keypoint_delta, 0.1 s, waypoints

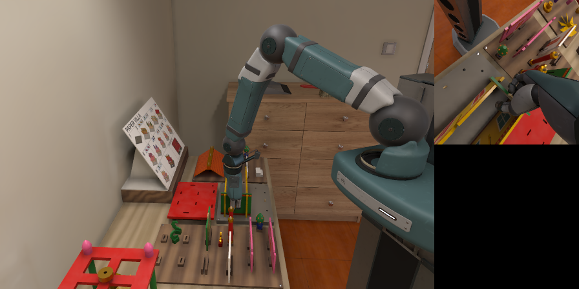R 60 665 986, -1 78 62, -3 62 -78, 12, tips 22 38 124, 22 64 94, 5 66 99. Base. Camera 745, 0 42 91, 100 1 0

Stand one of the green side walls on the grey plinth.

R500463494502496505501502498t497499501i500500501m500499501 B500500500
